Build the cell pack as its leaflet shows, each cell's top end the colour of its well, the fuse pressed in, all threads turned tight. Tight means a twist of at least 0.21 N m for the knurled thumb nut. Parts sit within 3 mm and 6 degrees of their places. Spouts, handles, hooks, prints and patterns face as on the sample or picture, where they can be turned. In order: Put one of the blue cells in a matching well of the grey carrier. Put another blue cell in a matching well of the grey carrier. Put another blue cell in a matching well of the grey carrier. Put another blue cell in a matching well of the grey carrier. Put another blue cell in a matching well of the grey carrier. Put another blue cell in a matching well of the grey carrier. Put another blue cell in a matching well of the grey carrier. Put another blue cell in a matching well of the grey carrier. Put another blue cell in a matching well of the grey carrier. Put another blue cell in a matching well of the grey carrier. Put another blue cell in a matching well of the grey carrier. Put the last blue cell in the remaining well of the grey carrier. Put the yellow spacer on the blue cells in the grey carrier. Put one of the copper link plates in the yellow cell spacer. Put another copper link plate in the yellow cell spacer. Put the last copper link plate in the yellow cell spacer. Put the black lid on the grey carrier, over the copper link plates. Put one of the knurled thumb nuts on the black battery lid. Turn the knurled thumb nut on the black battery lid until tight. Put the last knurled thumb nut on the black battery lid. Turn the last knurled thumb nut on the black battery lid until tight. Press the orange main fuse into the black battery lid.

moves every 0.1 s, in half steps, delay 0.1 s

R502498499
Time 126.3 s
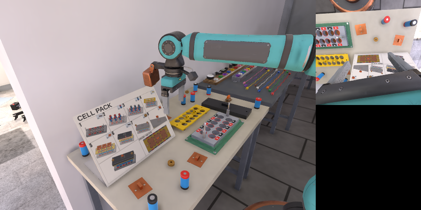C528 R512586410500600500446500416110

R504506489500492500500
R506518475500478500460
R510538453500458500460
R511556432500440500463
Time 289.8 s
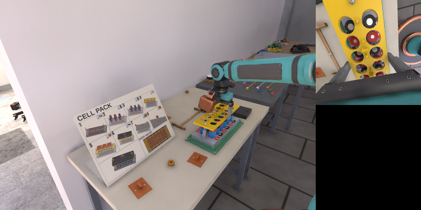C528 R571626454501600500573499432104

hold
R499510498
R499522498
R499528498
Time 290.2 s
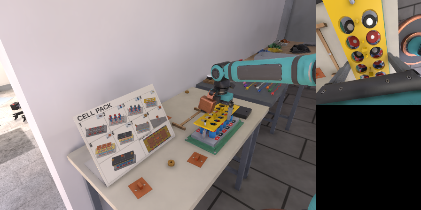C528 R571627454501600500573499432104

R501526497
R501520497
R501516497
R502510499
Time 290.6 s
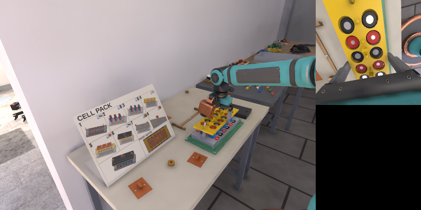C528 R571632454501600500573499432104

hold
hold
hold
R499498498500500500510
hold
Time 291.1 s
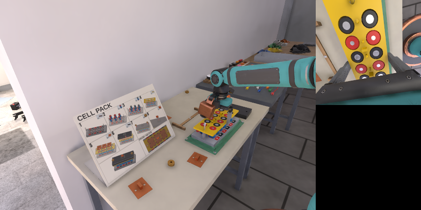C528 R571633454501600500573500432104

hold
hold
R502494499
R501476497500502500500
R499454494500508500500
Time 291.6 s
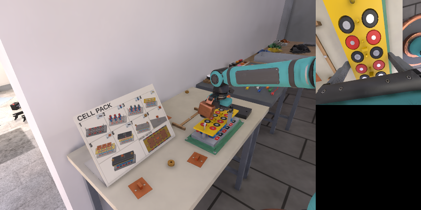C528 R571632454501600500573499432110

R487428478500526500500
R473416455500544500460
R453426427500560500460
R441444407500566500460
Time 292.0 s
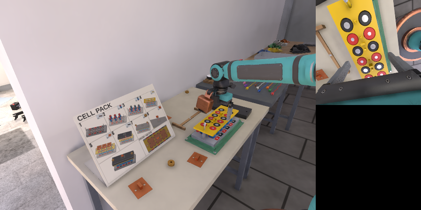C528 R569623451501600500565499424109

R433466395500568500460
R428480390500568500500
R427492389500568500500
R427502389501568502500
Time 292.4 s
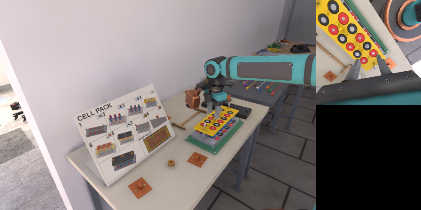C528 R556615433502600500525500403047

R430516390499566503500
R432530393499566503500
R436554402498568501500
R442574415498568501500
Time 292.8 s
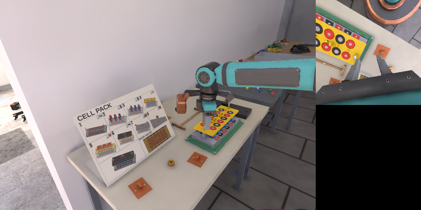C528 R544618415501600500486500401047

R458594434498566501500
R471602454499560503500
R485590474501550502500
R493566486501536502500
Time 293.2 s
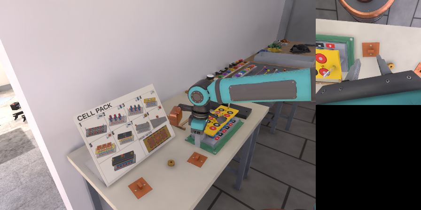C528 R537634404501600499450500413047

R499536494500520500500
hold
hold
hold
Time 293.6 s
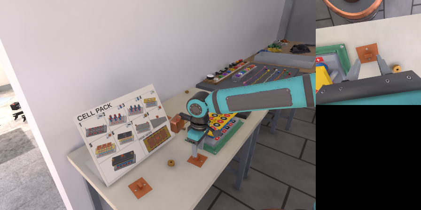C528 R536641403501600499440500420047

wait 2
R502514499
R502530499
R502542499
R502540499
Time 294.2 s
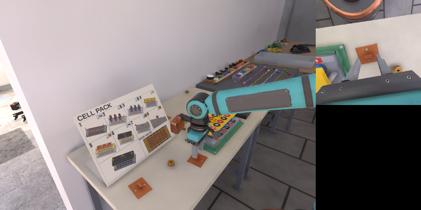C528 R536643403501600499440500420047

R504532498
R502522499
hold
hold
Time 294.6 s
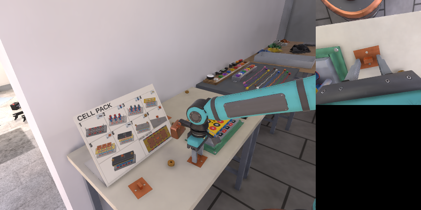C528 R536649403501600499440500420047

hold
R501498497501500502460
R502498499500500500460
R502498499500500500460
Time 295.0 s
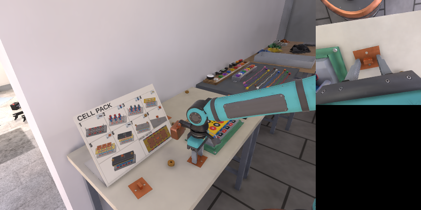C528 R536650403500600499440500420047

hold
hold
hold
R502498499500500500468
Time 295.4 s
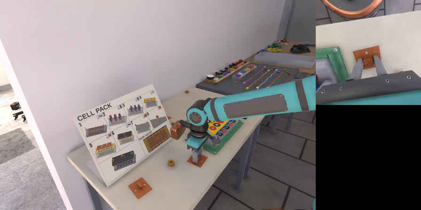C528 R536650403501600499440500420023

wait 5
R502474499500490500500
R502448499500476500500
R504408503501456502500
R506384508501442502500
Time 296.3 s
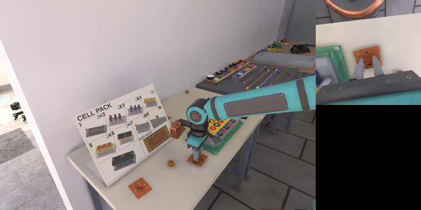C528 R536645403501600499446500416023

R512368516500432500500
R518364527500428500500
R527372545499426498500
R538386564499426498500
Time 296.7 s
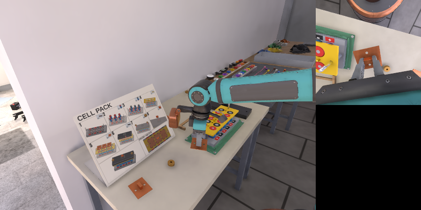C528 R538626406500600500478500402023

R550416584500426500500
R561446601500424500500
R566480612500424500500
R567506614501426497500
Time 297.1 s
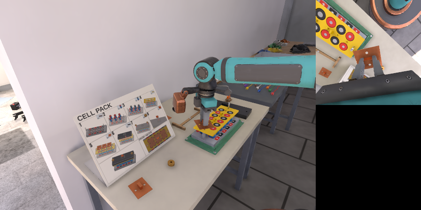C528 R547610421500600499527499404023

R560538604502428499500
R551562586502432499500
R535570557502446499500
R519562529502462499500
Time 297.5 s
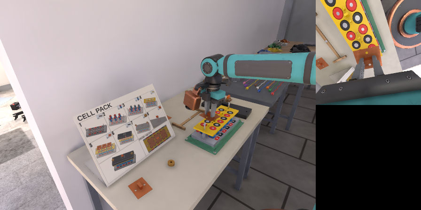C528 R556616438500600500564499423023

R508540507502480499500
hold
R502504499500498500500
hold
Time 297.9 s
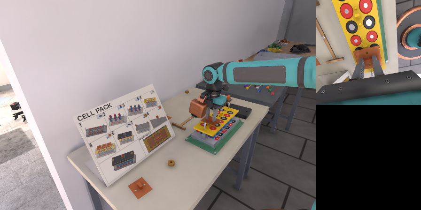C528 R558623440501600501573500432023

hold
R499506498
R501514497
R501520497
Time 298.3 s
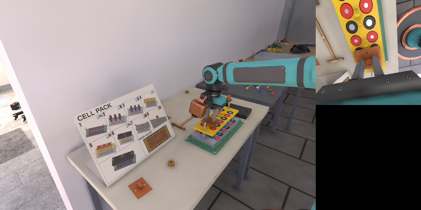C528 R558624440501600500573500432023

R502520499
R500520500
R499518498
R501512497
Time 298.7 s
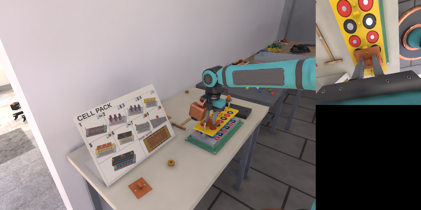C528 R558627440501600500573500432023

hold
hold
hold
R500500500500500500512
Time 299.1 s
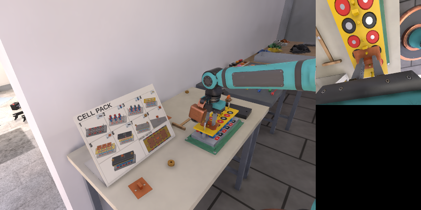C528 R558629440501600500573500432023

hold
hold
hold
R501494497
R501474497
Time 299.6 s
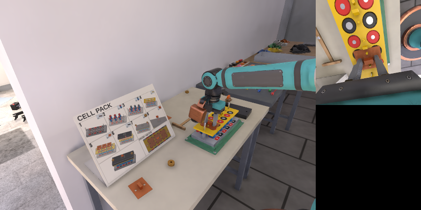C528 R558629440501600500573500432035

R496454500500504500511
R467454514500526500500
R437470531500550500500
R425494548500572500500
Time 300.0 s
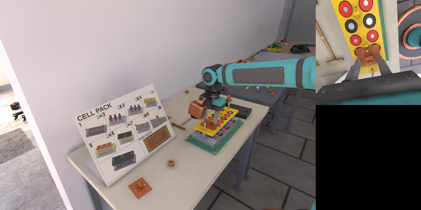C528 R555623441501600500568500427046

R435506554500580500500
R452512552501584502500
R464514549501582502500
R470516548501582502500
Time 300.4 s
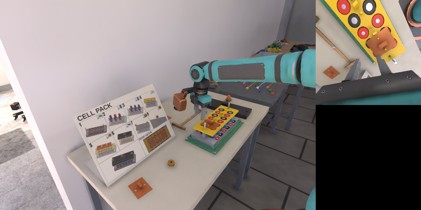C528 R544624450501600500528499404046

R476516545501580502500
R478514542501576502500
R482512536501572502500
R481512534501570502500
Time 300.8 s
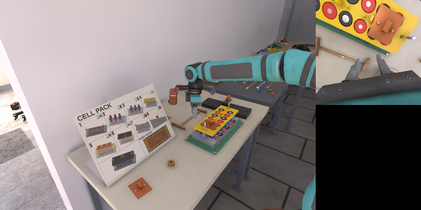C528 R540627458500600499481499402046

R482512536501572502500
R481514538501578502500
R479514539503582501500
R477514540503584501500
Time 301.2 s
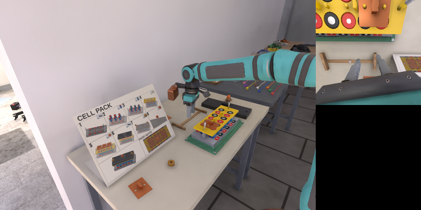C528 R537629465499600499441499419046

R477514540503584501500
R477514540503584501500
R476514541503584501500
R475512544503584501500
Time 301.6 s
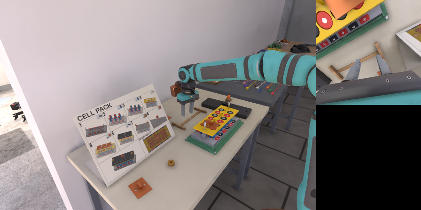C528 R533632472499600501410500457046

R473514545504584500500
R470514548504584500500
R465514551504582500500
R456516555504578500500
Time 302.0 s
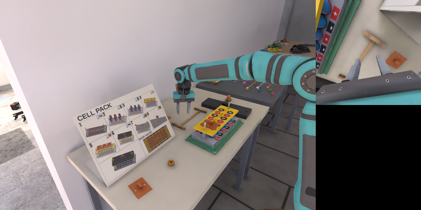C528 R528635480500600503400500506046

R444516554502572499500
R434516548498562501500
R426514539495552503500
R419512531494542505500
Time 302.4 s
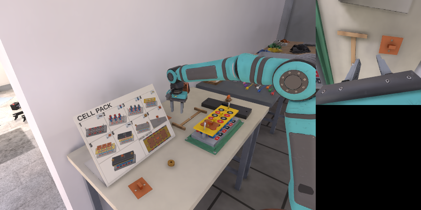C528 R518638489502600503411500546046

R416510524494538505500
R426510517495530504500
R440508509496524502500
R464502504498514501500
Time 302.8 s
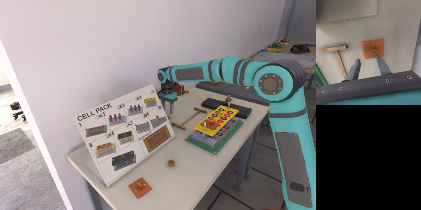C528 R505640494500600500423500564046

R483500502
R496496500501502502500
hold
hold
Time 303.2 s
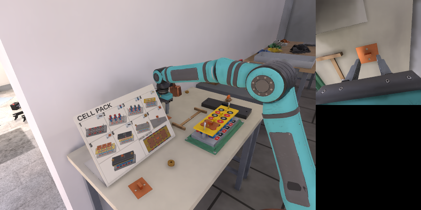C528 R501641494499600499426500568046

R501514497
R501530497
R501540497
R501538497
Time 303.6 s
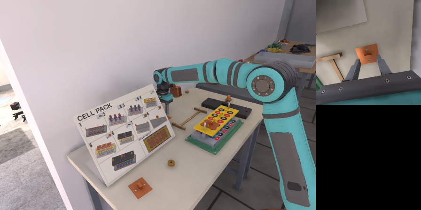C528 R501643494499600500426500568046

R501530497
R501522497
R502512499
hold
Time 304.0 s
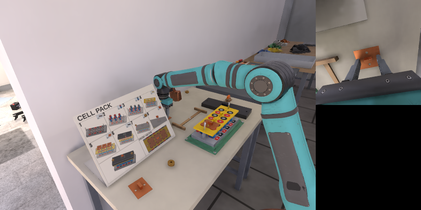C528 R501649494499600499426500568046

hold
R502496499500500500460
R502496499500500500460
R502496499500500500460
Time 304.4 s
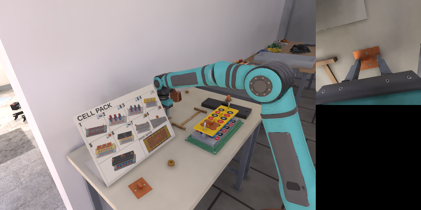C528 R501650494499600499426500568032

R502498499500500500477
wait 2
R502476499
R503450501
R509416509
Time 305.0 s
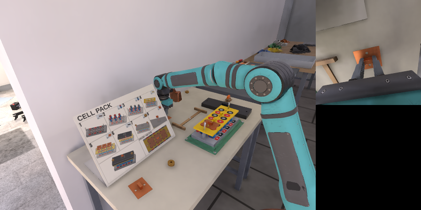C528 R501648494499600499426500568023

R519394515
R534390523
R552396524
R577410511
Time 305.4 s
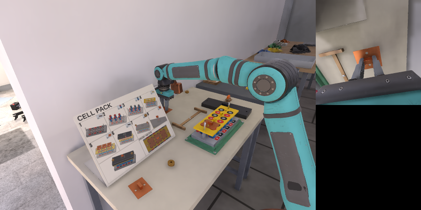C528 R504634496499600499426500568023

R595422489
R607440463
R610452443
R608470429
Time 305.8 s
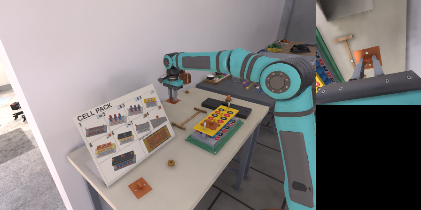C528 R518621496499600499426499568023

R606480421
R601488415
R600492413
R599496411
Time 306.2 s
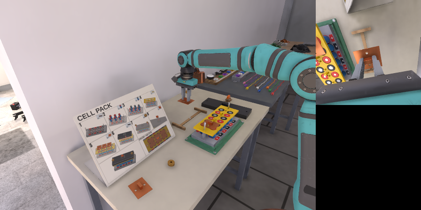C528 R538617481499600500426499568023

R599500411
R602502412
R603506414
R601512419
